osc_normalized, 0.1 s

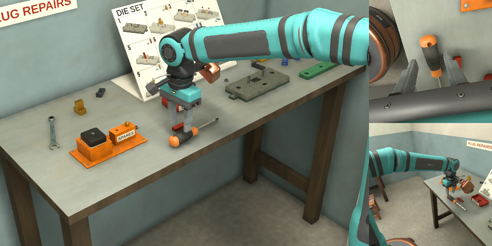R 599 177 65, 0 0 -100, 97 23 0, 46. Base. Camera -375 789 801, 71 -46 -54, -54 -84 0

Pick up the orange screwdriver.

[0.003, -0.003, -0.044, -0.001, 0.001, 0.007, 0.17, 0.000, 0.000, 0.000]
